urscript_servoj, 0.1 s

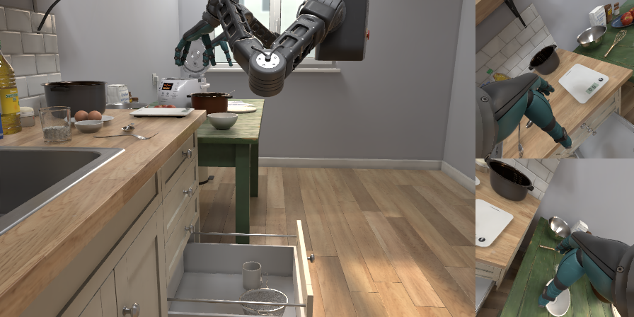R joints 62 39 -57 120 43 -98 62, 519 -119 912, 0 0 -100, 100 0 0, 96, tips 15 -12 123, 21 106 124, 4 106 125, -13 107 122. L joints 24 51 -7 137 48 -103 39, 447 280 928, 0 0 -100, -100 0 0, 96, tips 15 12 123, 21 -106 124, 4 -106 125, -12 -107 122. Torso joints 397. Base. Camera -125 1627 967, 29 -92 -25, -95 -30 0
servoj([1.0903, 0.6873, -0.9881, 2.0924, 0.7491, -1.7095, 1.0850]) # right
rq_move(0) # right
set_thumb([0.015, -0.012, 0.123]) # right
set_index([0.021, 0.106, 0.124]) # right
set_middle([0.004, 0.106, 0.125]) # right
set_ring([-0.013, 0.107, 0.122]) # right
servoj([0.4131, 0.8914, -0.1258, 2.3826, 0.8337, -1.7932, 0.6870]) # left
rq_move(0) # left
set_thumb([0.015, 0.012, 0.123]) # left
set_index([0.021, -0.106, 0.124]) # left
set_middle([0.004, -0.106, 0.125]) # left
set_ring([-0.012, -0.107, 0.122]) # left
set_torso([0.397])
set_base([0.000, 0.000, 0.0000])

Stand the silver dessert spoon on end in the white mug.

set_index([0.019, -0.106, 0.124]) # left
set_middle([0.004, -0.086, 0.123]) # left
set_ring([-0.013, -0.094, 0.124]) # left
